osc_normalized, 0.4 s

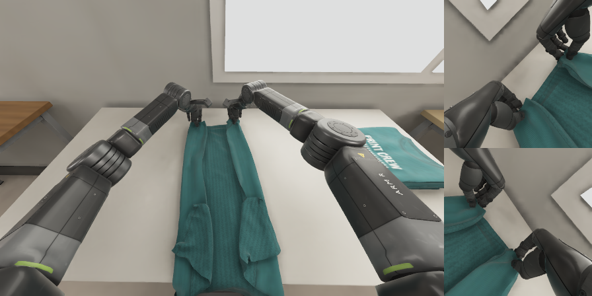R 727 -54 840, 0 0 -100, 89 46 0, 0, tips 15 37 123, 21 49 125, 7 46 125, -13 47 121, -28 49 110. L 711 114 838, -2 0 -100, -98 21 2, 0, tips 14 -37 124, 20 -51 126, 2 -48 125, -13 -47 122, -28 -49 109. Base. Head 0 42. Camera 131 0 1310, 67 0 -75, 0 -100 0

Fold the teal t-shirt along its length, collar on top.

[0.002, 0.000, 0.005, 0.000, 0.000, 0.000, 1.00, 0.000, 0.000, 0.000, 0.000, 0.000, 0.000, 0.000, 0.000, 0.000, 0.000, 0.000, 0.000, 0.000, 0.000, 0.000, 0.000, 0.000, 0.006, 0.000, 0.000, 0.000, 1.00, 0.000, 0.000, 0.000, 0.000, 0.000, 0.000, 0.000, 0.000, 0.000, 0.000, 0.000, 0.000, 0.000, 0.000, 0.000, 0.000, 0.000, 0.000, 0.000, 0.000]
